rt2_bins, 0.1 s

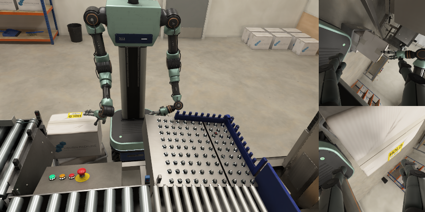R 248 -282 561, -55 -44 -71, -11 -80 58, 126, tips 0 -70 148, 12 74 147, -12 74 147. L 241 103 534, 9 -92 -39, 48 -30 83, 125, tips 0 72 146, 12 -72 147, -12 -69 147. Camera 1452 -63 1613, -77 15 -62, 14 99 7

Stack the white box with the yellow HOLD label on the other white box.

0 137 134 132 138 121 125 1 128 128 128 128 128 128 128 128 128 128 128 128 128 128 128 0 128 129 127 128 128 128 128 127 128
